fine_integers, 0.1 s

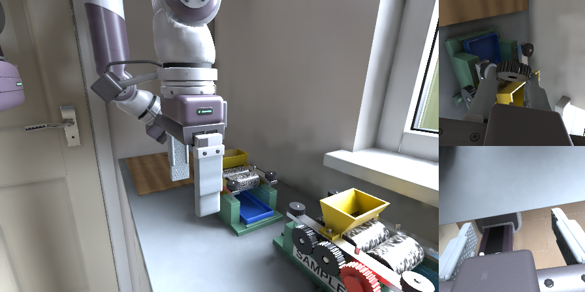R 375 -212 167, 0 1 -100, 0 -100 -1, 94. L 486 48 151, 77 3 -64, 62 -28 74, 34. Base. Camera 281 -470 304, 45 85 -28, 88 -47 0
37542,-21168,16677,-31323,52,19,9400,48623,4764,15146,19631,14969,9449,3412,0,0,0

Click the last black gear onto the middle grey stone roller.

37532,-21168,16681,-31321,53,18,9400,47043,3221,14607,20205,12907,9622,0,19,-2,0
